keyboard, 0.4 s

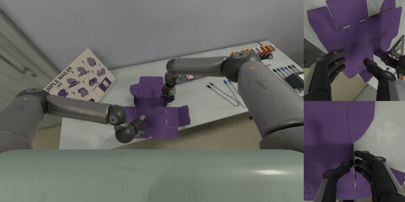R 111 741 444, 1 100 0, 100 -1 0, 0, tips 0 -9 144, 23 8 145, 0 8 145, -23 7 146. L -56 671 227, 20 87 45, 37 -49 79, 44, tips 0 32 145, 23 -30 147, 0 -30 147, -23 -30 147. Base. Head 0 60. Camera 800, 0 87 50, 100 0 0

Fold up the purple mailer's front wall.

R> thumb 0 10 -8 index 0 -7 -4 middle 0 -7 -4 ring 0 -9 -6 L> d9 f3 s16 i1 q4 l1
